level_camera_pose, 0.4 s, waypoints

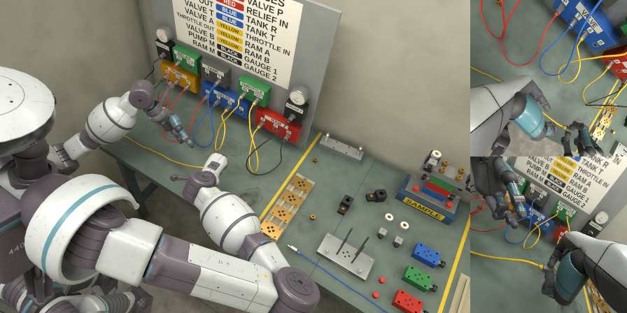R -48 1170 784, 10 95 29, 45 -30 84, 1, tips 24 42 133, 27 72 136, 9 55 79. L -157 1103 877, 66 40 -63, 5 -86 -50, 16, tips 21 -33 153, 23 -83 155, 9 -54 93. Base. Camera 2067, 1 80 59, 100 -2 0
R488793446510595529545470584001t500500500i500500500m500500500 L461776469566540437505414450016t500500500i500500500m500500500 B500500500

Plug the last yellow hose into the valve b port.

R486789451508590543524457587000t501510496i501491495 L463777467566540437505414450016m500500501
